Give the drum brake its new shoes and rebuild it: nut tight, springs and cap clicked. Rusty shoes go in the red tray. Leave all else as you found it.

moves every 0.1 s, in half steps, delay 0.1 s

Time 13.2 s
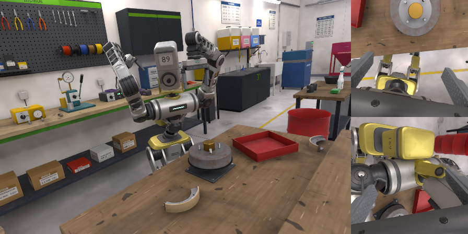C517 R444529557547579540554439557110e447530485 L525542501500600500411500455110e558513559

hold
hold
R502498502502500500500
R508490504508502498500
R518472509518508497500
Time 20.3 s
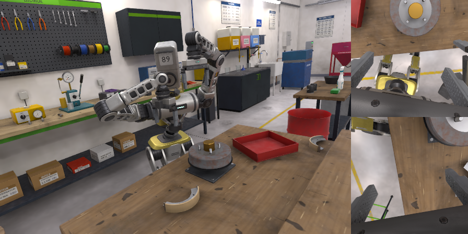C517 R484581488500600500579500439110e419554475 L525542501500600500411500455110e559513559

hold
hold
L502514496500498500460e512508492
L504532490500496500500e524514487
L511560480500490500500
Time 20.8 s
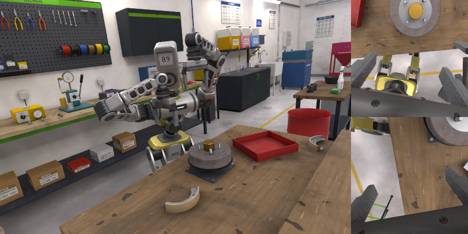C517 R484581488500600500579500439110e419554475 L525545500500600500411500454071e561514558

L513584474500486500500
L513598470500486500500
L515604468500486500500e521520483
L515606468500484500500e517520480
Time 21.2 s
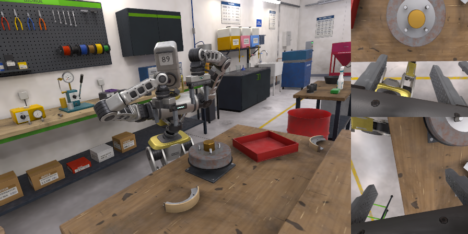C517 R484581488500600500579500439110e419554475 L528566494500600500417500445070e567519554

R500500500 L515606468500484500500e515524474
L515606466500484500500e513528470
L515604468500484500500e509530466
L515600470498484500500e515540462
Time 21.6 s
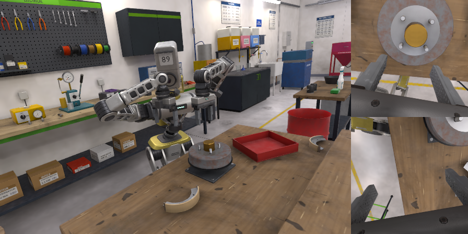C517 R484581488500600500579500439110e419554475 L531589487500600501424501435070e570525547

L513592472498486500500e519546463
L509566478500490500500
L504540486500494500500
L502518494
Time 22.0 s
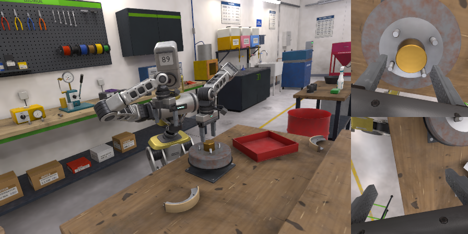C517 R484581488500600500579500439110e419554475 L533604482500600501430500429070e572532541

hold
hold
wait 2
L500508500
L500518500498498500500
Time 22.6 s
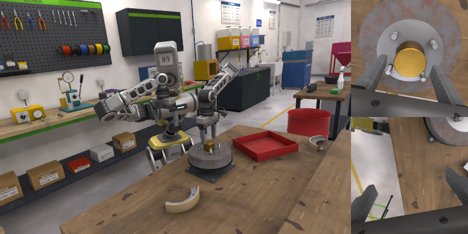C517 R484581488500600500579500439110e419554475 L533605482500600500430500429070e572533540

L500532500
L500540500
L500536500
L500524500
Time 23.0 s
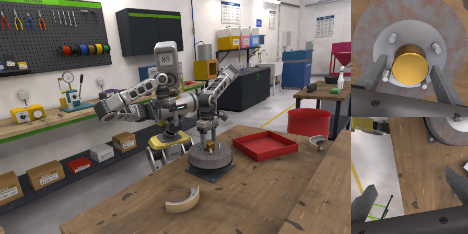C517 R484581488500600500579500439110e419554475 L533612482500600500431500428070e573536538

L500512500
L500506500500500500460
L500502500500500500460
L498500500500500500460
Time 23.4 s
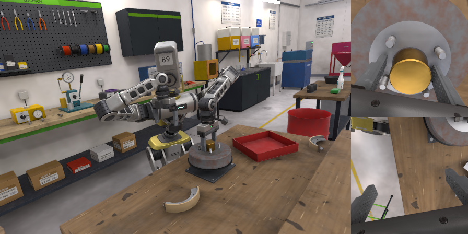C517 R484581488500600500579500439110e419554475 L533615482500600499431500428053e573536538

L500500500500500500490
L500498500500500500490
L500490500500500500490
L500482500
L500474500e496486508
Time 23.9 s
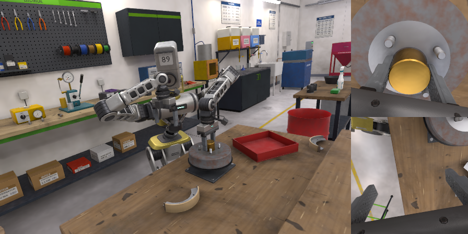C517 R484581488500600500579500439110e419554475 L533613482500600499431500428053e573536538

L500464500e494482512
L500442500e496480516
R502500500500500500460 L502426506500504500500e499476522
R510504498500500500460 L509430532500518500500e517472539
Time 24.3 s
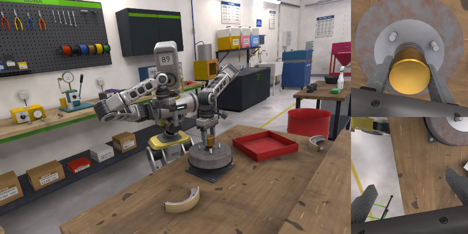C517 R484581488500600500579500439110e419554475 L533603482500600499430500428053e572531542

R522510499500500500460e512492498 L518450565500536500500e538476553
R544520495500500500460e524480501 L526480585502548500500e556486562
R564528492500498500466e540474497 L527508595502552500500
R576536490e558484492 L527528595502554500500
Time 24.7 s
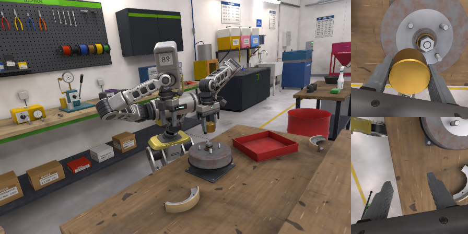C517 R491584488500600500579500439036e425550474 L537595497500600499413500451053e583528555

R584540488500500498500e570498488 L527540593502552500500
R588540489 L526554585500548500500
R588540489 L522566577500544500500
R586540489 L520574569502540500500
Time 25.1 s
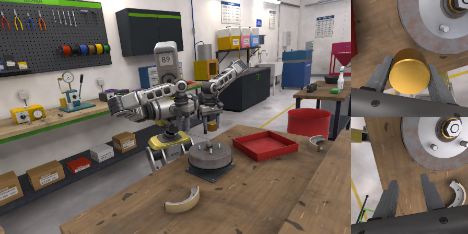C517 R510593485500600500580500440036e442551472 L543605516500600499401500487053e595534566

R586540489 L518580563502536500500
R580538490 L516584559500536500500e530532513
R570532492500498498500 L516584555500536500500
R548522493 L513584542500526498500
